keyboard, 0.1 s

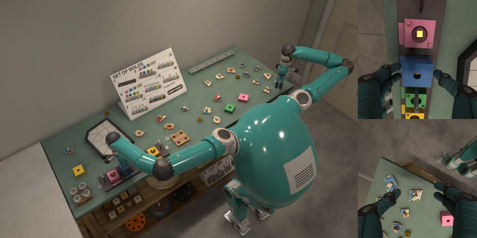R 523 1245 1303, 1 100 0, -42 0 -91, 67, tips 0 -43 145, 12 42 147, -12 42 147. L -376 1294 791, 1 100 1, -56 0 83, 68, tips 0 43 145, 12 -41 147, -12 -42 147. Base. Camera 1354, -6 76 64, 100 7 0

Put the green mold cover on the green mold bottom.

L> d1 r12 s1
